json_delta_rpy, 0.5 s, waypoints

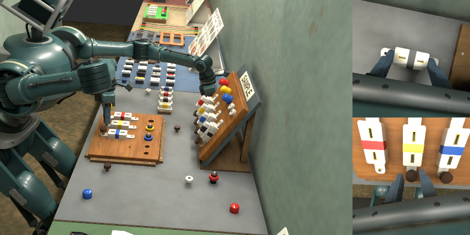R 282 3 859, 0 0 -100, 41 -91 0, 32. L 681 297 824, 36 2 -93, 8 -100 0, 68. Base. Camera 696 -1318 1595, -10 88 -46, 98 15 8

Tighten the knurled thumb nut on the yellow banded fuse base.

{"right": {"position": {"x": -0.4, "y": 0.0, "z": -0.6}, "rotation": {"roll": -0.3, "pitch": 0.1, "yaw": 5.6}, "grip": 0.13}, "left": {"position": {"x": 0.4, "y": 0.0, "z": 0.4}, "rotation": {"roll": -0.2, "pitch": 0.8, "yaw": -0.3}, "grip": 0.53}, "base": {"forward": -0.2, "left": 0.1, "turn_left": 0.0}}
